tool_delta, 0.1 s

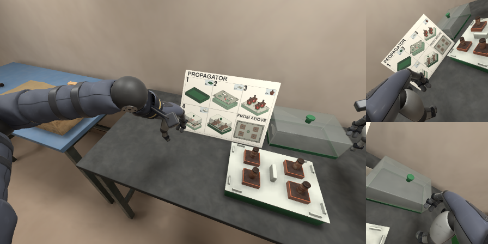R 564 398 333, 2 100 3, 57 -3 82, 53, tips 14 13 124, 24 81 125, 6 81 125, -10 40 66, -21 39 60. L -29 374 345, 1 100 1, -65 1 -76, 40, tips 15 -20 124, 24 -74 125, 6 -74 125, -10 -41 66, -21 -39 60. Base. Head 11 43. Camera 598, 0 69 73, 100 0 0

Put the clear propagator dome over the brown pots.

R526542504498500500500t500500500i500500500m500500500r500500500l500500500 L452520500500500489500t500500500m500500500r500500500l500500500 E500500
